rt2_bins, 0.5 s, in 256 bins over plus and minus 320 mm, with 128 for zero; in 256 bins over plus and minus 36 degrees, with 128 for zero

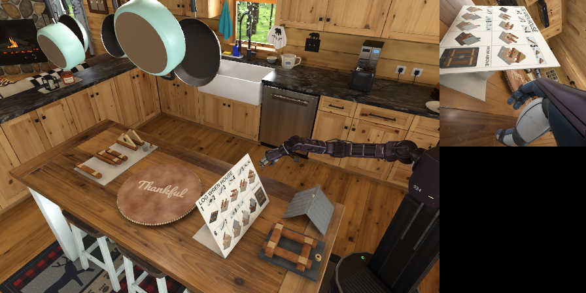R 576 -544 1073, 19 -38 -91, 97 -5 23, 41, tips 13 13 105, 20 66 105, 5 66 106, -9 34 55, -18 32 50. Base. Camera 1324 419 2043, -36 -74 -58, -90 44 -1

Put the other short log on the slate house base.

0 128 128 128 128 128 128 125 128 128 128 128 128 128 128 128 128 128 128 128 128 128 128 125 81 139
